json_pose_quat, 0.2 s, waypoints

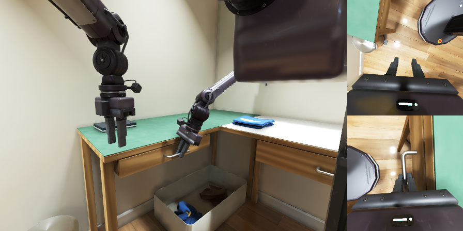R 440 -13 731, 24 35 -91, 97 1 26, 12. L 353 304 886, 0 -1 -100, -97 -26 0, 36. Base. Camera -74 452 1031, 76 -63 -17, -64 -77 0
{"right": {"position": [0.440, -0.013, 0.731], "rotation": [0.033, -0.671, -0.710, -0.213], "gripper": 0.012}, "left": {"position": [0.353, 0.304, 0.886], "rotation": [0.002, 0.793, -0.609, 0.001], "gripper": 0.036}, "base": [0.000, 0.000, 0.000]}

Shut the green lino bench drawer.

{"right": {"position": [0.443, -0.014, 0.731], "rotation": [0.031, -0.673, -0.708, -0.210], "gripper": 0.028}, "left": {"position": [0.353, 0.303, 0.887], "rotation": [0.003, 0.793, -0.609, 0.000]}}
